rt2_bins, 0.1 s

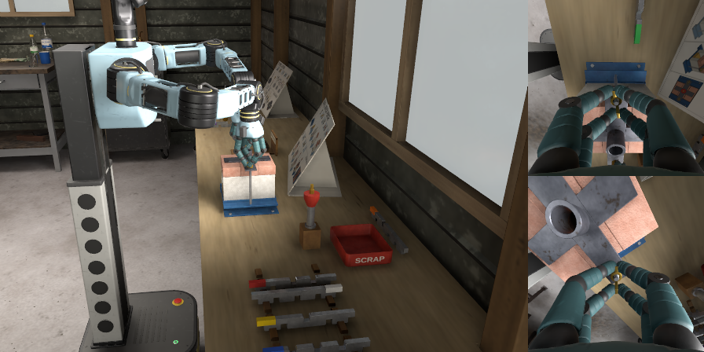R 422 -167 177, 1 0 -100, 83 -55 1, 0, tips 19 -6 131, 19 8 131, -19 7 131, -19 -7 131. L 419 8 176, 1 0 -100, 100 1 1, 0, tips 19 5 129, 19 -10 130, -19 -4 131, -19 11 131. Base. Camera 274 -1536 677, 13 92 -37, 99 -14 0

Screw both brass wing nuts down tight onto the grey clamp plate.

0 128 128 128 128 128 82 255 128 128 128 128 128 128 128 128 128 128 128 128 128 127 128 128 127 82 255 128 128 128 128 128 128 128 128 128 128 128 128 128 128 128
